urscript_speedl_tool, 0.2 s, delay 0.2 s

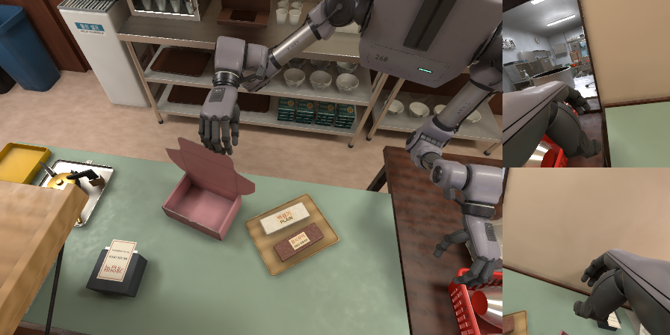R -51 515 411, 11 87 -47, -32 -42 -85, 36, tips 15 21 124, 23 72 125, 5 72 125, -13 73 122, -34 74 109. L 489 688 168, -36 87 -34, -20 28 94, 56, tips 15 -12 124, 24 -82 126, 5 -83 125, -14 -83 122, -36 -83 109. Base. Camera 885, 0 83 56, 100 0 0

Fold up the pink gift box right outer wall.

speedl(in_tool([-0.050, 0.083, 0.103, 0.12, 0.04, 1.22]), a=5) # right
rq_move(160) # right
set_thumb([0.000, 0.000, 0.000]) # right
set_index([0.000, 0.000, 0.000]) # right
set_middle([0.000, 0.000, 0.000]) # right
set_ring([0.000, 0.000, 0.000]) # right
set_little([0.000, 0.000, 0.000]) # right
speedl(in_tool([0.000, 0.000, 0.000, 0.00, 0.00, 0.00]), a=5) # left
rq_move(108) # left
set_thumb([0.000, 0.000, 0.000]) # left
set_index([0.000, 0.000, 0.000]) # left
set_middle([0.000, 0.000, 0.000]) # left
set_ring([0.000, 0.000, 0.000]) # left
set_little([0.000, 0.000, 0.000]) # left
set_base([0.000, 0.000, 0.00])
